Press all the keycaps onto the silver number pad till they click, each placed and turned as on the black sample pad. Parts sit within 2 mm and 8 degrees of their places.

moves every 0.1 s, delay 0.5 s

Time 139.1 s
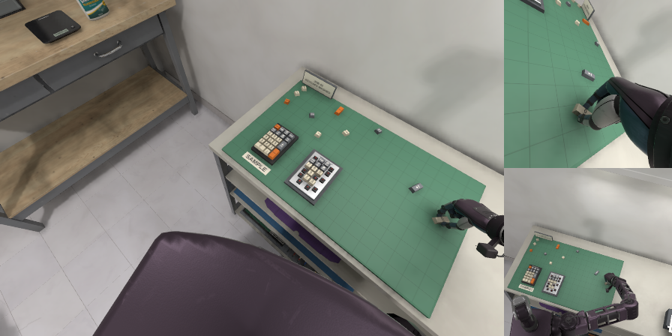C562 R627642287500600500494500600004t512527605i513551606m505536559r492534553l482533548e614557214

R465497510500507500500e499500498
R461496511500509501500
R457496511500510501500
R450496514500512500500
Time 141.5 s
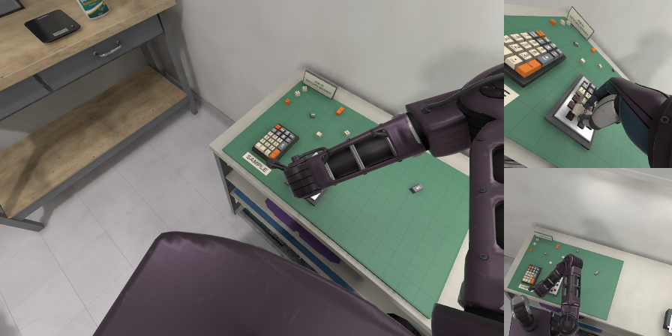C562 R535633312500600500566500575004t513527605i513551606m505537556r492535550l482534546e572545292

hold
hold
hold
hold
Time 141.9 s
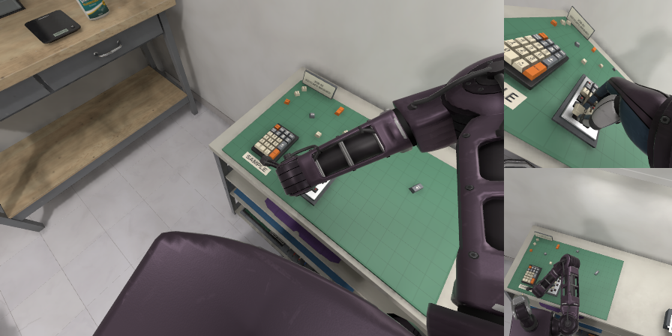C562 R533633313499600500567500574004t513527605i513551606m505537556r492535550l482534546e567544294

R500500499
hold
hold
R500500500
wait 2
R499501500
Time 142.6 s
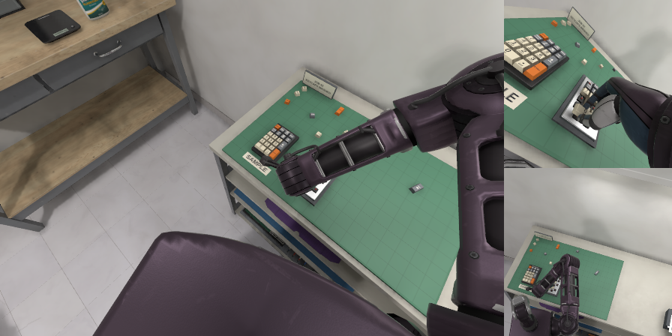C562 R533633313500600500567500574004t513527605i513551606m505537556r492535550l482534546e567544294

R499502500
R498503500
R499503500t501506499i501495499l500500499
R499502499t500502500i500498500l500500499
R499501499t500499500i500501500l500500501
